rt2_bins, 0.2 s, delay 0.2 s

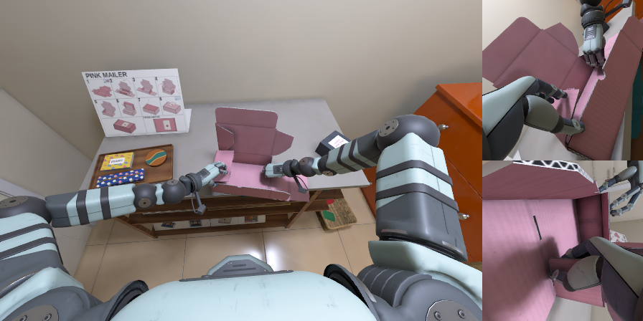R 498 -154 816, 44 5 -90, 2 100 6, 0, tips 14 32 104, 18 41 104, 3 41 103, -10 40 101. L 448 55 897, 28 -28 -92, -65 65 -40, 54, tips 14 -11 107, 17 -73 108, 4 -82 106, -10 -83 102. Base. Head -4 56. Camera 118 -4 1497, 56 -4 -83, -7 -100 0

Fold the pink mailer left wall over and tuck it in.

0 128 128 128 128 128 128 255 128 128 128 128 128 128 128 128 128 128 128 128 128 127 128 130 132 128 91 129 127 127 128 129 128 128 129 127 128 129 128 128 128 128 128 128
